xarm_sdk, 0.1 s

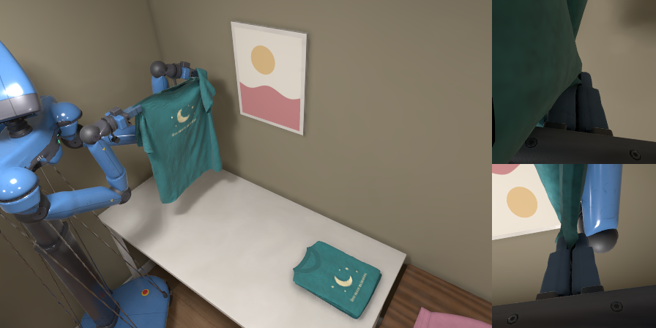R 405 192 1604, 64 77 0, -77 64 0, 6. L 653 482 1599, 74 53 -41, -61 79 -7, 7. Base. Camera 862 -1052 2286, -2 77 -64, 100 -4 -8
right.set_servo_cartesian([405.1, 191.7, 1603.8, -163.2, 89.7, -112.8])
right.set_gripper_position(55)
left.set_servo_cartesian([652.9, 481.7, 1598.9, -169.8, 65.6, -133.3])
left.set_gripper_position(61)
base.move(0.0, 0.0, 0.0)

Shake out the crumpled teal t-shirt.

right.set_servo_cartesian([401.6, 189.5, 1668.8, 20.7, 89.5, 70.7])
right.set_gripper_position(0)
left.set_servo_cartesian([652.7, 483.7, 1662.2, -169.4, 65.9, -132.7])
left.set_gripper_position(4)
base.move(0.6, -0.3, 0.0)
